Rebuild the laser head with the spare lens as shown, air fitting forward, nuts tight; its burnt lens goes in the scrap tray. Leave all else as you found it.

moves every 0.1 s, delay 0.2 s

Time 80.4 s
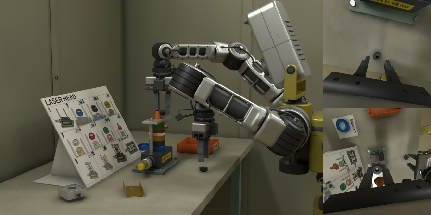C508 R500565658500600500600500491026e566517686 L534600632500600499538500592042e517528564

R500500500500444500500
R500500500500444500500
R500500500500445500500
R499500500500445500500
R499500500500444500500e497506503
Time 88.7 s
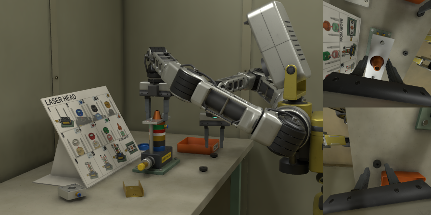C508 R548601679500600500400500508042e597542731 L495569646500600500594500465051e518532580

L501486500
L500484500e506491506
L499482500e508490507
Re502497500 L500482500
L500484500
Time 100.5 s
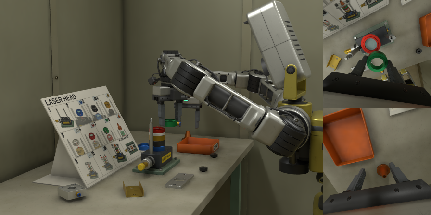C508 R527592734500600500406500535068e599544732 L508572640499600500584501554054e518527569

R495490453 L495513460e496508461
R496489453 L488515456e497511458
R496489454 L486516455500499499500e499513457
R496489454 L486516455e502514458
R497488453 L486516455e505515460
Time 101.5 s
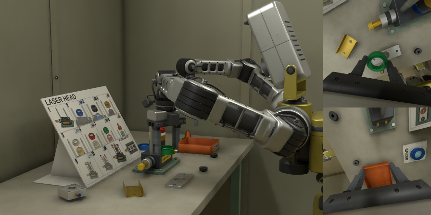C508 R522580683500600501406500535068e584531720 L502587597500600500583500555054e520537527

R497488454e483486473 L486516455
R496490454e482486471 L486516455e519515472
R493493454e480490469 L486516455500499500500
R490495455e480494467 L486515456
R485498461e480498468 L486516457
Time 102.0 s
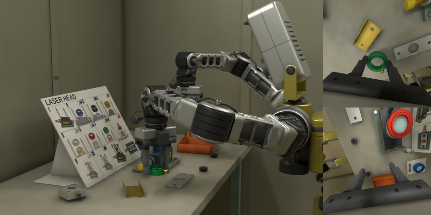C508 R520573656500600501406500535068e571523703 L493596570500600500583500556054e531549507

R481500471e482501471 L487515461
R475502486 L491515471
R471502499 L495514481
R469501508 L497512491
R469501511 L499511498
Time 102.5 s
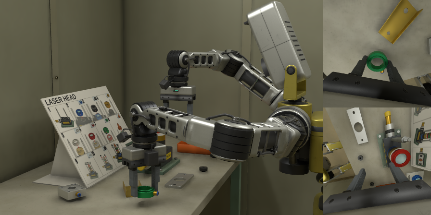C508 R510572641500600500406500535068e562524688 L487605551500600501583500556054e538556499

R473504510 L500509501
R479508508 L500506500
R488512505
R495513502
R498510500
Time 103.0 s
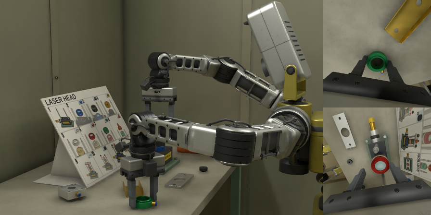C508 R497574645500600500406500535068e557529683 L487610550500600500583500556054e538557499

R500506500
R500503500
hold
R500500500
hold
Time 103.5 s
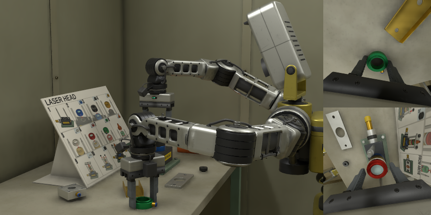C508 R495578646500600500406500535068e556531684 L487610549500600500583500556054e538557499

R500500500500500500460 L500500500500500500514
R500500500499500500460
R500500500499500500460
R500500500500500500490
R500500500500500500490 L500499500
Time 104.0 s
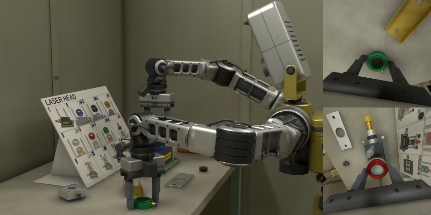C508 R495579646500600500406500535055e556531684 L487610549499600500583500556068e538557499

R500499500500500500490 L500496500
L500491501
R500496500 L500485501
R500493500 L500481500
R500492499 L500484500
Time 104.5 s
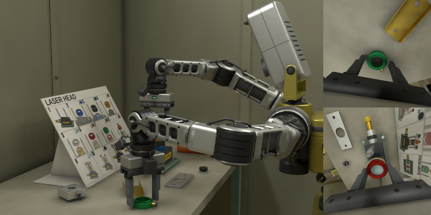C508 R495578646500600500406500535055e556531684 L487606550500600500583500556068e538557499

R500493499 L500489500
R500495500
L500498500
hold
hold
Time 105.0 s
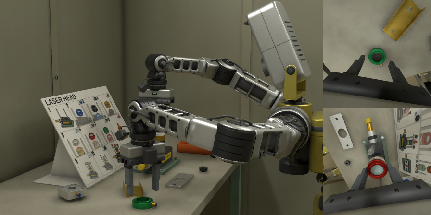C508 R495575646500600500406500535055e556530683 L487601550499600500583500556068e538556499

R506500498 L502498506499501500500
R513500496 L505495514499504499500
R522500493 L510492526500508499500
R530500490e513488514 L513489535500511500500e488486513
R535501489500499500500e514487515 L514487541500513500500
R537504491500498499500e513491516 L514487543500513500500
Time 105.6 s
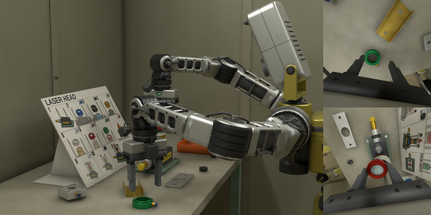C508 R501575644500600500406500535055e558528687 L489599556500600500586500551068e535554502

R534513498500495499500e512497520 L514488544500514500500
R531521507499491500500e512503525 L514487544501514500500
R526527519499486500500 L514486545501514500500
R522530527500483499500 L515486544500513500500
R517530533500481499500 L515486544500513500500
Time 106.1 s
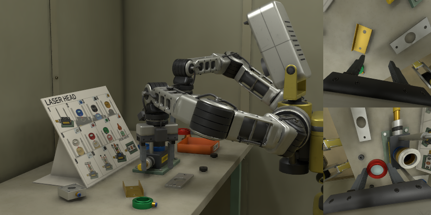C508 R520582643499600500403499524055e567526701 L497591581500600500597500525068e524543517

R513528537500479500500 L516486543500514500500
R507525541500478500500 L516486543501514499500e489485535
R502522543500477500500 L516485543501513499500e492484537
R497520542501477500500 L516485543500513500500e493485539
R494518538501479500500 L516486543500514500500e494488540
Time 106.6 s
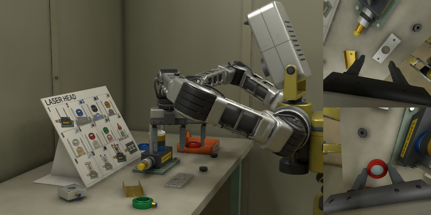C508 R527596660500600499400500490055e574535715 L505584602500600499600500502068e518536532

R492516527500485500500 L514488544501514500500e496490541
R493515517500491500500 L511490544501513500500e498492543
R497514508 L506492543500512500500e500495542
R499512502 L500494539500511500500
R500508500 L489496531501508500500
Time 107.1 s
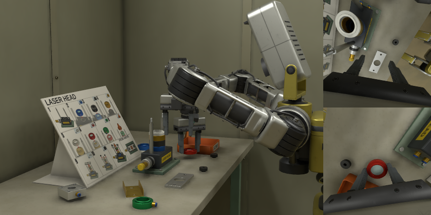C508 R525606677500600499409500459055e580543723 L513577626500600500597500477068e516530555

R500505500 L478498523501504501500
L471500516
L469501513
L471504510500500500500
L477507508e501505514
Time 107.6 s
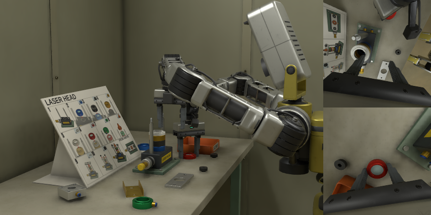C508 R525610678500600500409500459055e579545724 L504575642500600499594500466068e516532573

L485510506
L493511503
L498510501
L499506500
hold
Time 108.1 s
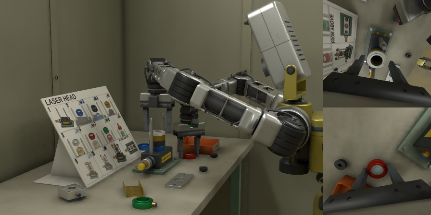C508 R525610678500600500409500459055e579545724 L496580646500600499594500465068e516535578

hold
hold
R500500500500500500513 L500500500501500500460
L500500500501500500460
L500500500500500500460
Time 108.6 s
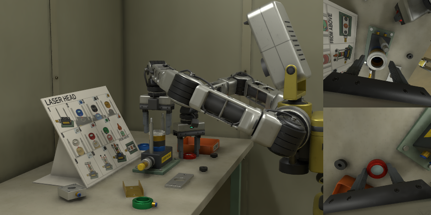C508 R525610678500600500409500459068e579545724 L495581646500600500594500466055e516536577

R500499500 L500500500500500500490
R500496500 L500500500500500500490
R500491499 L500499500500500500490
R500485500 L500497500
R500481500 L501494500
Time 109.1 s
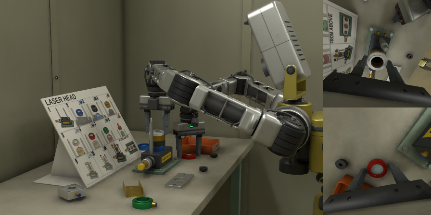C508 R525608677500600500409500459068e580545724 L495581646500600500594500466054e516536577

R500484500e502489497 L501492500
R500489500e501492497 L500492500
R500495500 L500495500
hold
hold
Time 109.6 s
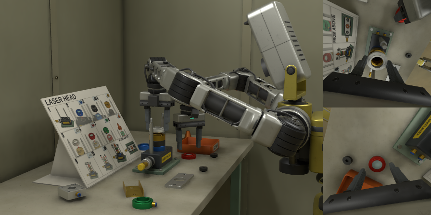C508 R525601677500600500409500459068e581541723 L495577646500600500594500466054e516535578

hold
L505500498
L512500495
R500500500 L522500492
L530500489e500492481
L534501486500501500500e500491479
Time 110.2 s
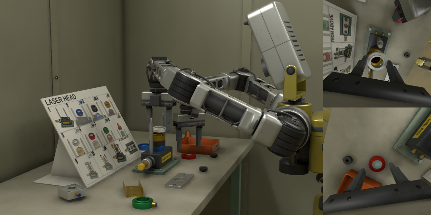C508 R525601677500600500409500459068e581541723 L498577645500600500594500465054e516534576

R500499500501500500500 L533504482500502499500e499494478
R501495496501503500500 L525511476500505499500
R502488490500506500500 L515516470500508499500
R502480481500512500500 L505521463500510499500
R501474473500517500500 L498523459499513500500
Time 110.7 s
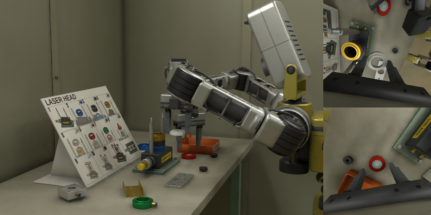C508 R525599676500600500408500462068e580539722 L515581634499600501592501460054e515532560

R498472466500521500500 L494523457499514500500e500515458
R496474462500522500500 L492521456500515500500e503516458
R493476459500522500500 L490518455500515500500e506517456
R491478459500521500500 L490515454500515500500e510516456
R488481460500521500500 L491514454499515500500
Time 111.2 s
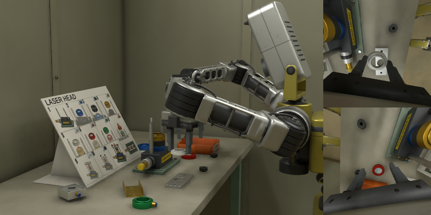C508 R524586660500600500400500495068e573529710 L512592612500600501579501439054e515541537

R483485463499520500500 L491513453499516500500
R477490472499517500500 L492512453499516500500
R472495484500513500500 L493511453500515500500
R469499497500507500500 L493511455500515500500
R468500506 L493512459499514500500
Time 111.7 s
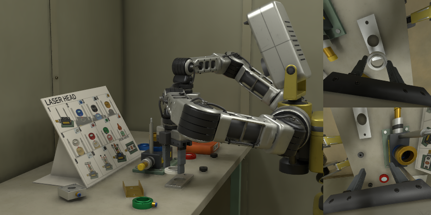C508 R516578642500600500404500528068e565525695 L508599589500600501560501420054e522549518

R468501511e490507487 L494513470499510500500
R471503511 L496513482499506500500
R477507508 L498513492500503500500
R484512506 L499512498
R492514503 L500509500
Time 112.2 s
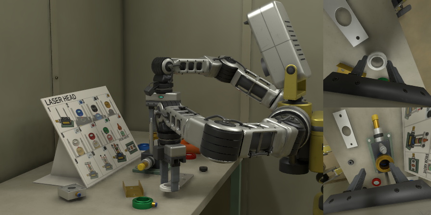C508 R498578645501600500406501534068e557530685 L504606570500600500542500409054e533557503

R498515501 L500505500
R500511501 L500502500
R500506501
R500503500
hold
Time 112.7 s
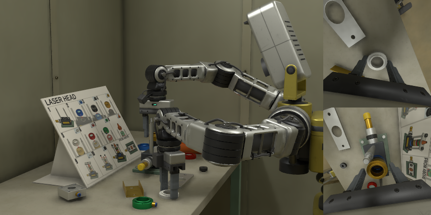C508 R495585646501600500406501534068e555533685 L504610570500600500541500409054e533558503

hold
hold
R500499500500500500460 L500501500500500500513
R500499500500500500460
R499500500500500501460 L500500500
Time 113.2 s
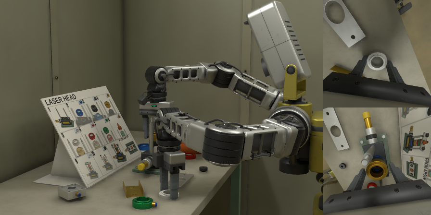C508 R495585646500600500406500534055e555533686 L504610570500600500541500409067e533558503

R500499500500500501490 L500498500
R500499500500500500490 L500495500
R500499500500500500490 L500491500
R500496500 L500486500
R500493500 L500482500e500490502
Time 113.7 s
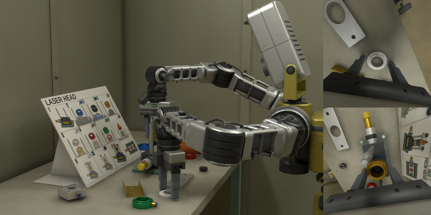C508 R495585646500600500406500534055e555533686 L504608570500600500541500409067e533558503

R500491500 L500484500e500493501
R500492499 L500488500e499496502
R500494499
L500498500
hold
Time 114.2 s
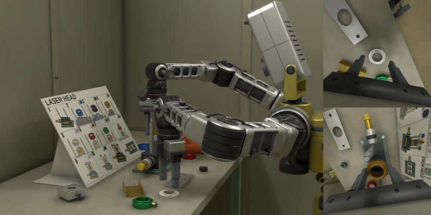C508 R495582646500600500406500534055e556532685 L504601570500600500541500409067e533555504

hold
R506499498
R513499496 L500500501
R522498492 L502498507499498500500
R530499489 L503495515499495500500
R536501489 L505492526500491500500
